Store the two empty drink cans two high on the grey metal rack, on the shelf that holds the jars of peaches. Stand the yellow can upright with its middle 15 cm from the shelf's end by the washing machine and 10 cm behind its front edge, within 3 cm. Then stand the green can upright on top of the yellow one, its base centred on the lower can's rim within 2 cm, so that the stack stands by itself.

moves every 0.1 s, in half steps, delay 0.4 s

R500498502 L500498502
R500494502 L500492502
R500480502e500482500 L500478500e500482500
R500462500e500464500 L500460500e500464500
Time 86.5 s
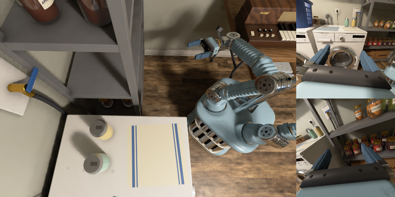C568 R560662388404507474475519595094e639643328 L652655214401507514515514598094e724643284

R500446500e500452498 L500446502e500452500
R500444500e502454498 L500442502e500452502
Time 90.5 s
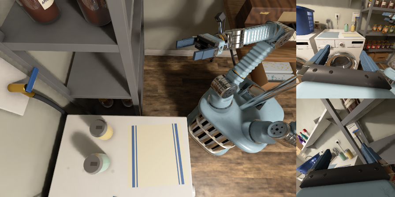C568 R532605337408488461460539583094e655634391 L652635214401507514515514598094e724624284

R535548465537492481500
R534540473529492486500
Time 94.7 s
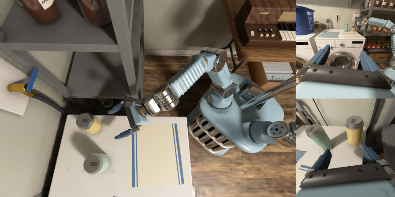C568 R467642279418549469464500593094e571632352 L652635214401507514515514598094e724624284

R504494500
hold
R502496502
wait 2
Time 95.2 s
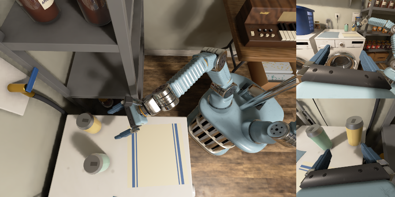C568 R467642279418548469464500593094e571632352 L652635214401507514515514598094e724624284

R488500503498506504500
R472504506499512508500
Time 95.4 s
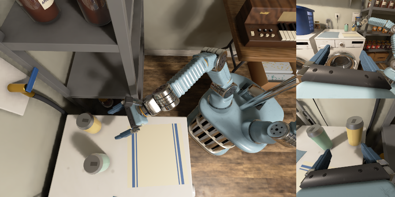C568 R467641279418548469464500593094e571632352 L652635214401507514515513598094e724624284

R457508509497518514500
R451508512495522516500
R447508512495524518500
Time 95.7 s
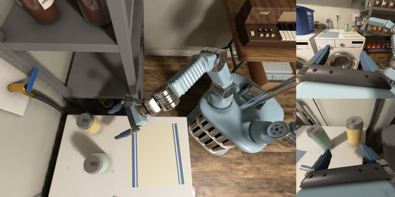C568 R467641279418548469464500593094e571632352 L652635214401507514515514598094e724624284

R443508512495524518500
R432514507497520516500
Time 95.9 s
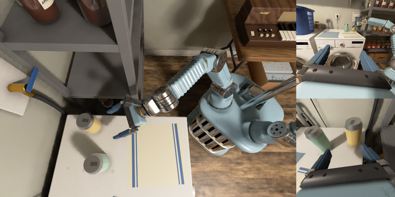C568 R466642279417547470466500594094e570632351 L652635214401507514515514598094e724624284

R426518502497514512500
R428520497
